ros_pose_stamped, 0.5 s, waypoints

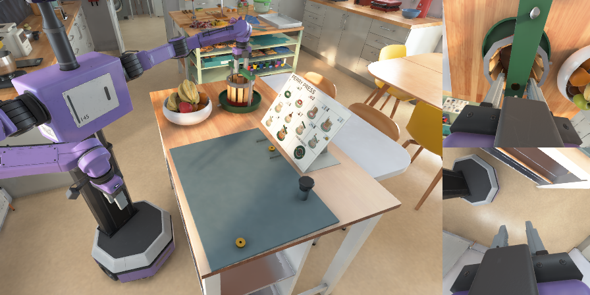R 440 -213 1033, 0 8 -100, 100 0 0, 38. L 372 745 1118, -1 0 -100, -53 -85 1, 47. Base. Camera 999 -469 1674, -41 65 -64, 85 53 -1
right_pose: {position: {x: 0.4403, y: -0.2128, z: 1.0331}, orientation: {x: -0.708, y: -0.706, z: -0.029, w: 0.027}}
right_gripper: {position: 0.0380}
left_pose: {position: {x: 0.3717, y: 0.7446, z: 1.1184}, orientation: {x: 0.961, y: -0.276, z: -0.004, w: 0.002}}
left_gripper: {position: 0.0469}
base: {forward: 0.0000, left: 0.0000, turn_left: 0.000}

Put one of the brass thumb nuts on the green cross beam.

right_pose: {position: {x: 0.4404, y: -0.2128, z: 1.0332}, orientation: {x: -0.708, y: -0.706, z: -0.029, w: 0.027}}
left_pose: {position: {x: 0.3737, y: 0.7282, z: 1.1418}, orientation: {x: 0.967, y: -0.255, z: -0.004, w: 0.002}}
